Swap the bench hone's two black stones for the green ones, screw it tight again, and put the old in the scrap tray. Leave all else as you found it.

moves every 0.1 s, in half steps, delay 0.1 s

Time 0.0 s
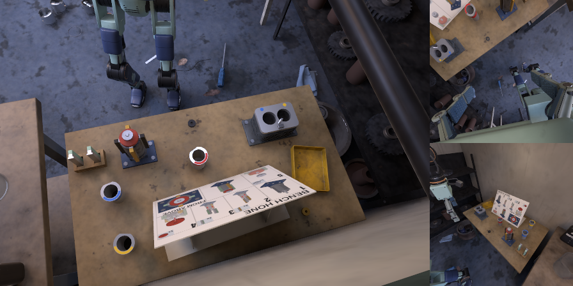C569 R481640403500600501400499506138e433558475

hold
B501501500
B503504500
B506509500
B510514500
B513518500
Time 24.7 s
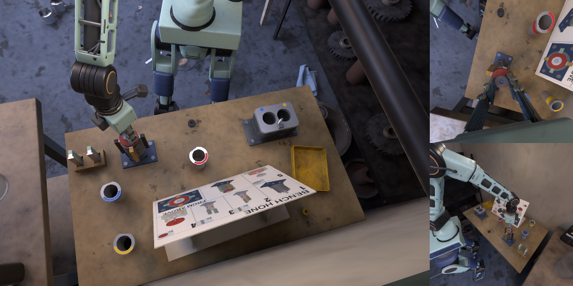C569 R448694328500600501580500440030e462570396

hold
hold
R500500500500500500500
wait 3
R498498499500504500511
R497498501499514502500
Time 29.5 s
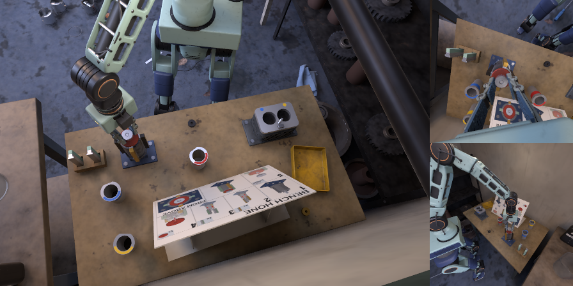C569 R447693328500600500560500580030e490571384

R500498500500396500500
R500498500500394500500
R500498500500398500500
R500498500499398502500
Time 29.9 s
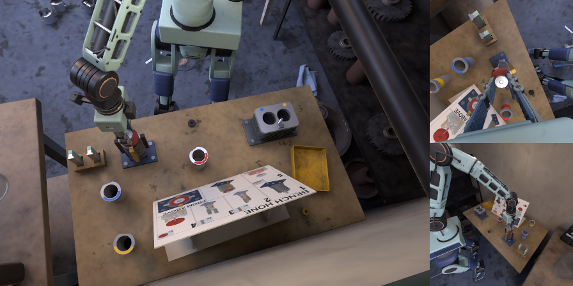C569 R447693328500600500486500599030e485570387

R500498500499396502500
R500498500502396501500
R500498500502396501500
R499498502500394500500
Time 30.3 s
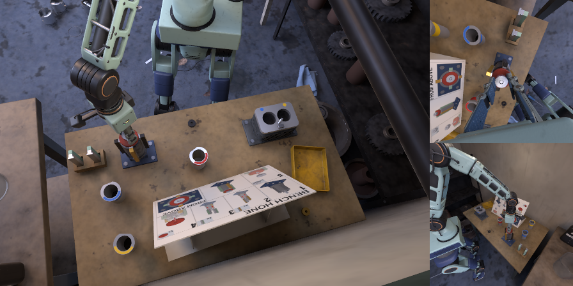C569 R447693328500600500421500562030e480569389

R499498502500394500500
R499498502499396502500
R499498502499398502500
R497498501501396503500
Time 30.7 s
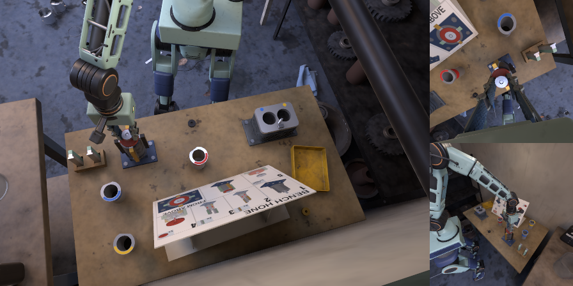C569 R447693328500600500401500488030e475569391

R497498501502398501500
R497498501501396503500
R497498501499396502500
R497498501499396502500
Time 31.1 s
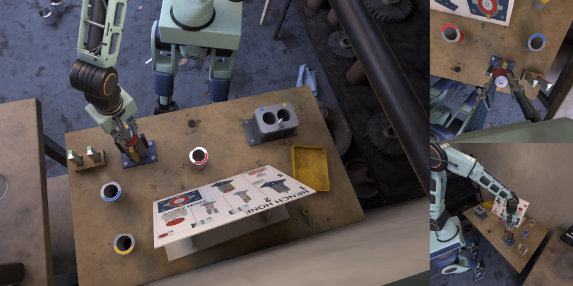C569 R448693328500600500438500422030e471569393

R497498501501396503500
R497498501501396503500
R497496501499396502500
R497496501499396502500
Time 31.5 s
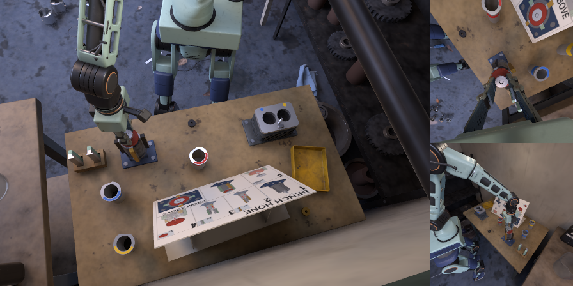C569 R448693328500600500511501401030e467569395

R497496501499398502500
R497496501499404502500
R497496498500438500500
hold
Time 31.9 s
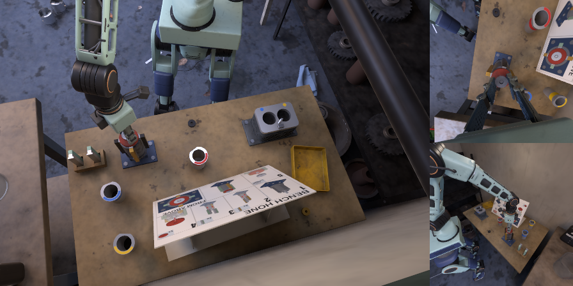C569 R448693328500600500576500436030e462570397

hold
hold
R500500500500500500500
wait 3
R498498499500504500511
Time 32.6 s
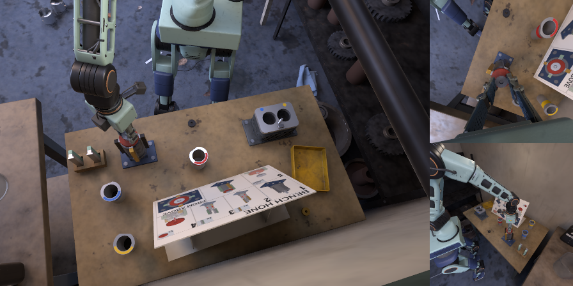C569 R448693328500600501583500444030e461570397

R498498499499512502500
R498498499499548502500
R500500500500584500500
R500500500499600497500
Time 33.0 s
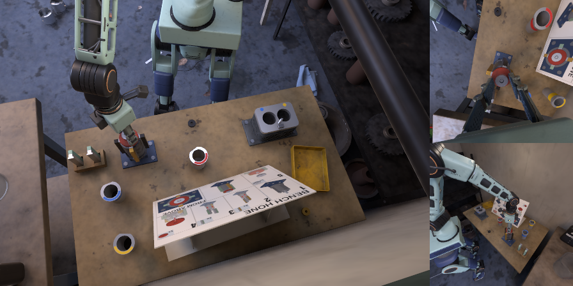C569 R447693328500600500566500425041e462570396

R500500500498604499500
R502500501500606500500
R502500501501602498500
R500500500501602498500
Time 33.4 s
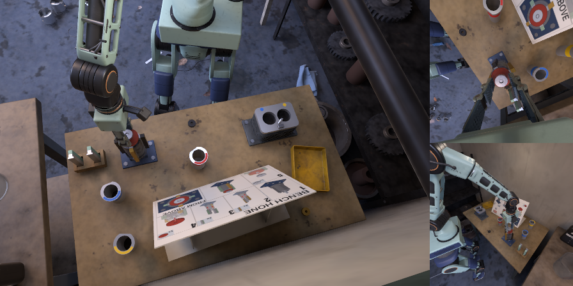C569 R447693328500600500495500400041e467569395

R500500500500604500500
R500500500500604500500
R500500500500604500500
R500500500499604497500
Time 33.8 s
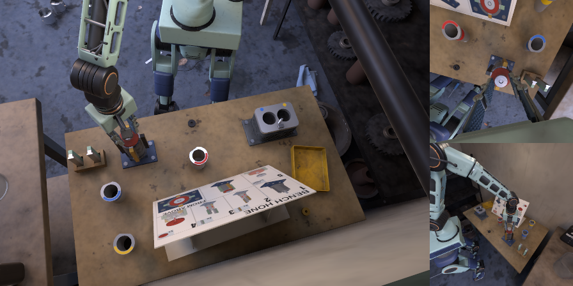C569 R447693328500600500426500433041e471569393

R500500500498602499500
R500500500500604500500
R500500500501604498500
R500500500501604498500
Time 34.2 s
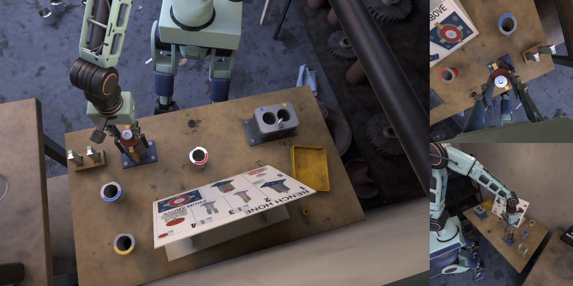C569 R447693328500600500400500503041e476569391

R500500500500604500500
R502500501500602500500
R502502501498604499500
R500502500498606499500
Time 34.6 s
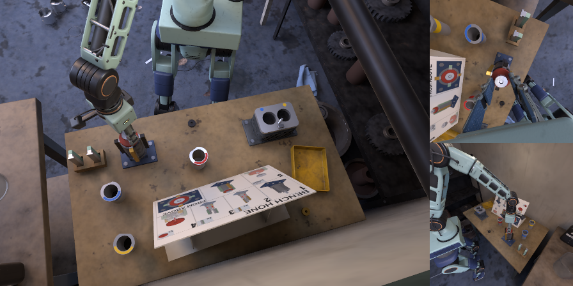C569 R447693328500600500432500573041e480569389

R500500500500602500500
R500500500501602498500
R500500500500604500500
R500500500500602500500
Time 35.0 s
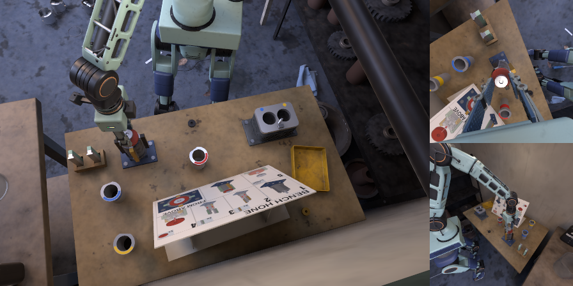C569 R447693328500600500503500600041e485570387

R500500500500602500500
R500500500498604499500
R500500500498604499500
R500500500500604500500
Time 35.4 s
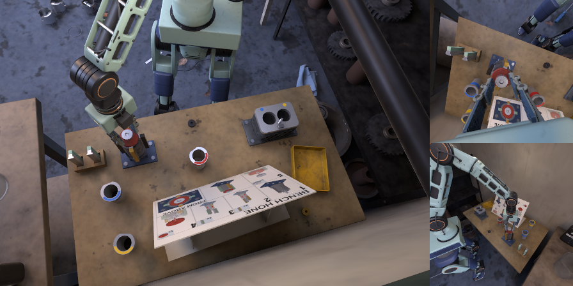C569 R447693328500600500572500569041e490571385

R500502500501604498500
R500502500500602500500
R500500500500596500485
R503500499500558500500
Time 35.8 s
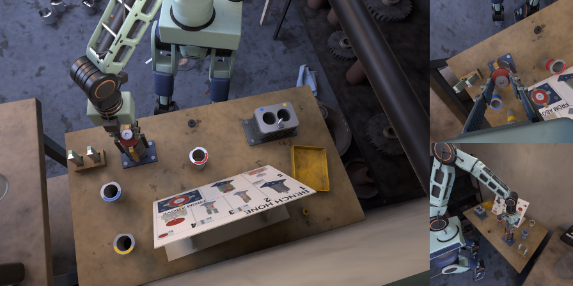C569 R447693328500600500600500500041e496573382

R500500500500512500500
R499500502500456500500
R500500500500414500500
R500500500502396501500
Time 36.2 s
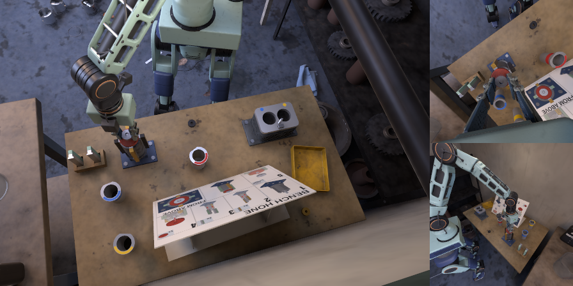C569 R447693328500600500600500505031e497573381

R500500500502392501495
R500500500500394500500
R500500500500394500500
R500500500500396500500
